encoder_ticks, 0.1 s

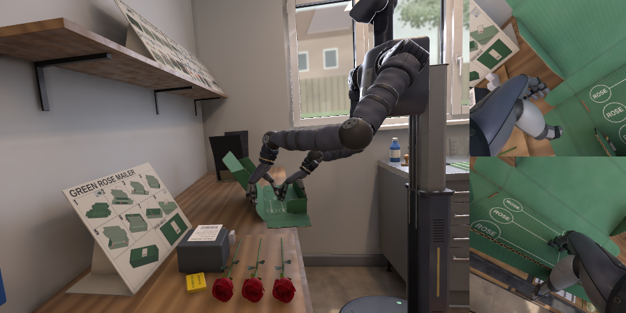R joints -2 16 -39 101 -13 -57 48, 428 -74 12, 4 9 -100, 100 2 4, 96, tips 15 -8 124, 21 101 126, 5 115 123, -12 103 121, -28 99 105. L joints 41 31 -57 85 35 -76 48, 548 167 95, -31 -2 -95, -95 -6 31, 70, tips 15 -4 124, 21 -89 125, 4 -89 125, -13 -90 122, -27 -92 108. Torso joints 903. Base. Camera 498 1214 393, 15 -98 -13, -99 -14 -8
2030,2233,1605,3197,1901,1399,2596,96,15,-8,124,21,101,126,5,115,123,-12,103,121,-28,99,105,2513,2395,1404,3021,2450,1181,2592,70,15,-4,124,21,-89,125,4,-89,125,-13,-90,122,-27,-92,108,903,0,0,2048

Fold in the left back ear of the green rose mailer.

2035,2230,1604,3182,1926,1386,2590,86,15,-7,125,21,101,125,4,105,125,-13,100,121,-28,99,105,2536,2360,1405,2926,2476,1197,2544,71,16,-4,124,21,-89,125,4,-89,125,-13,-90,122,-28,-92,108,902,0,0,2048
